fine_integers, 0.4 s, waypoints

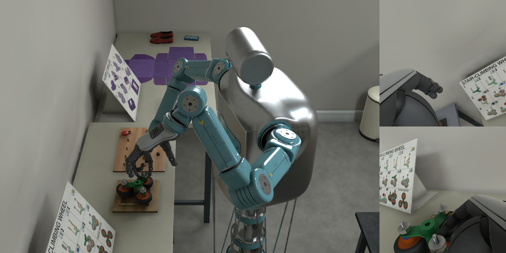R 385 -245 74, 0 82 -57, 100 0 0, 18, tips 15 24 124, 15 70 125, 6 43 74. L 464 328 592, 0 0 -100, -100 0 0, 96, tips 15 12 123, 21 -106 124, 4 -106 125. Base. Camera 668 1327 1437, -24 -78 -58, -96 29 0
38519,-24539,7445,-16427,-16442,-8543,1787,1486,2401,12434,1501,7028,12492,618,4348,7448,46401,32775,59250,22216,-22207,3,9600,1520,1198,12310,2116,-10569,12423,409,-10623,12528,0,0,0

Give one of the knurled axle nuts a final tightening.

38520,-24552,7444,-16432,-16439,-8540,0,1598,3561,12299,1596,5957,12391,617,4346,7346,46406,32775,59247,22216,-22206,4,9600,1520,1198,12310,2116,-10569,12423,409,-10624,12528,-2,-10,-2
